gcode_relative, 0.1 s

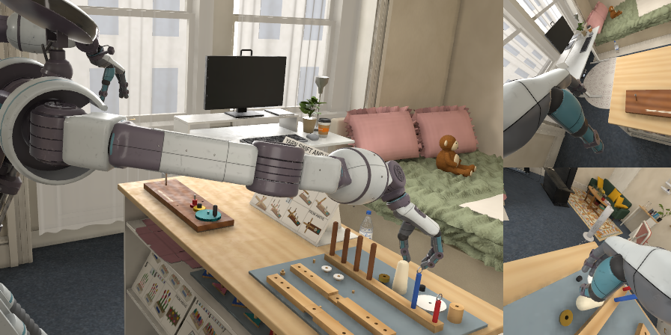R 940 -527 98, -1 1 -100, 57 -82 -1, 28, tips 21 34 153, 33 82 155, 9 82 154. L 454 576 382, 0 0 -100, -82 -57 0, 119, tips 21 14 152, 30 -130 154, 6 -130 154. Base. Camera -233 -1396 755, 54 79 -29, 84 -54 7

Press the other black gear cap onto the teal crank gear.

T1 G91 G1 X2.5 Y-5.8 Z-11.0 A0.0 B0.2 C-0.2 S28.3
